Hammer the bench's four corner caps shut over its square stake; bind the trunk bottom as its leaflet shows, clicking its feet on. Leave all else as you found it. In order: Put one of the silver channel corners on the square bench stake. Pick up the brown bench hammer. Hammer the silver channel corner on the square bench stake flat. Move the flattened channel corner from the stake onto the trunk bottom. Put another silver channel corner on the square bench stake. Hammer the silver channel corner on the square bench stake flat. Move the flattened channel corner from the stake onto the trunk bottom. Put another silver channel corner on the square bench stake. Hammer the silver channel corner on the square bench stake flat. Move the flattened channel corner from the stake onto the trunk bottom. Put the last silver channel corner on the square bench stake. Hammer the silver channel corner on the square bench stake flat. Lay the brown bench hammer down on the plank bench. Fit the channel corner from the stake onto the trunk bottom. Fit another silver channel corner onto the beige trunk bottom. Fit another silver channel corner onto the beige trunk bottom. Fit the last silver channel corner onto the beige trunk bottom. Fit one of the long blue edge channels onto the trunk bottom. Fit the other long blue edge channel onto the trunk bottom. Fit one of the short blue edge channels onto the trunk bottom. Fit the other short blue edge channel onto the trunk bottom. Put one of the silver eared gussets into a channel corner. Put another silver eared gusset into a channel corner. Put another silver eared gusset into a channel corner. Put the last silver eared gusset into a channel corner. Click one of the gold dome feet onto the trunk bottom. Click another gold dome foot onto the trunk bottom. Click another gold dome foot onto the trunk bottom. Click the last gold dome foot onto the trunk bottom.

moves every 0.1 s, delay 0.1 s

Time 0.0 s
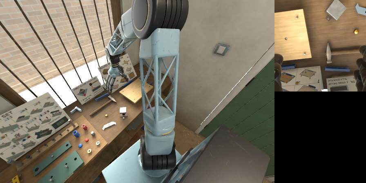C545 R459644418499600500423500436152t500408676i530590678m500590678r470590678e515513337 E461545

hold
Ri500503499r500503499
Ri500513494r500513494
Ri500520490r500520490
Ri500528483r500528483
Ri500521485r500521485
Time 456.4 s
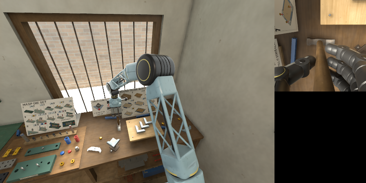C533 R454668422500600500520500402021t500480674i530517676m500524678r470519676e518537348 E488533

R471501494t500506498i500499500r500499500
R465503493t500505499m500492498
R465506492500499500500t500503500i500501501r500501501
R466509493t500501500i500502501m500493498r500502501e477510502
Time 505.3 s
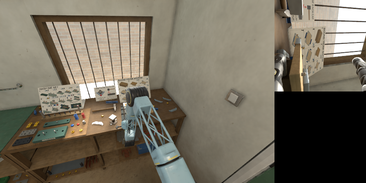C533 R467688443482476595509403477146t500413677i530619662m500582680r470623658e500591379 E488533

R497500503494505510500t500502499m500498499
R503500505495506512500t500504499m500497499
R504501504495506512500t500504500m500496500
R502502504495506512500t500504500m500496500
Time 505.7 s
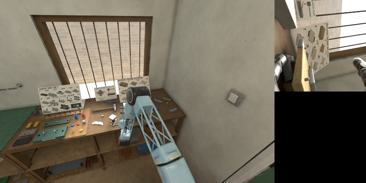C533 R466689444491481598520404483143t500415676i530619662m500581678r470625657e503590380 E488533

R502501503496507512500t500503500m500496500
R503502503497507512500t500503500m500496500
R502502503497507512500t500503500m500496500
R502502502497507513500t500503500m500496500
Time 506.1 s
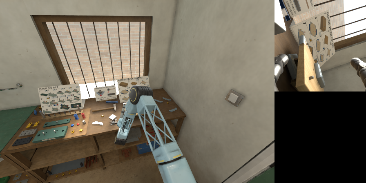C533 R467689445503486599535407486134t500419676i530619662m500576678r470625657e507591382 E488533

R502503502497507513500t500503500m500496500
R502504502498507513500t500503499m500496500
R504504504499507512500t500503499m500496500
R504505504500507512500t500503500m500496500
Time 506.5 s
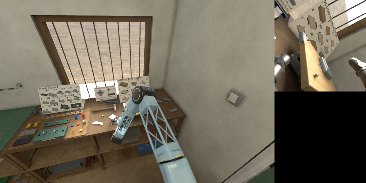C533 R469691446515492599550415485126t500423676i530619662m500572678r470625657e511594384 E488533

R503505504500507512500t500504500m500495500e502508503
R503506503500507512500t500504500e493504499
R502504503501507512500t500505500m500496500e487499496
R502505502501508512500m500496500e485498495
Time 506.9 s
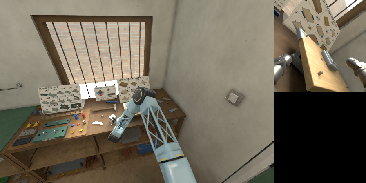C533 R470693448527496596564426479115t500428676i530619662m500566678r470625657e510597385 E488533

R502505503501508512500t500505500m500495500e483498494
R501505503501508512500e484498494
R501504503501508512500t500504500e487498495
R503503505501505508500t500503500e493499497
